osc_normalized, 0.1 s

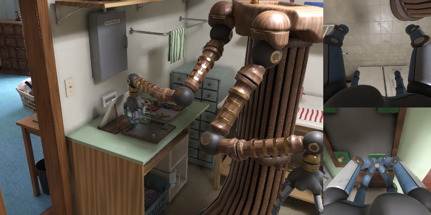R 570 -382 76, 0 0 -100, 100 5 0, 9, tips 0 -14 178, 14 0 178, 0 14 179, -15 0 178. L 80 623 136, 0 0 -100, 0 -100 0, 195, tips 0 110 179, 110 0 179, 0 -110 179, -110 0 179. Base. Camera 823 1430 959, -21 -89 -39, -97 23 1

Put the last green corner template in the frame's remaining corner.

[0.027, 0.022, -0.013, 0.000, 0.000, 0.000, 1.00, 0.000, 0.000, 0.000, 0.000, 0.000, 0.000, 0.000, 0.000, 0.000, 0.000, 0.000, 0.000, 0.000, 0.000, 0.000, 0.000, 0.000, 0.000, -1.00, 0.000, 0.000, 0.000, 0.000, 0.000, 0.000, 0.000, 0.000, 0.000, 0.000, 0.000, 0.000, 0.000, 0.000, 0.000]
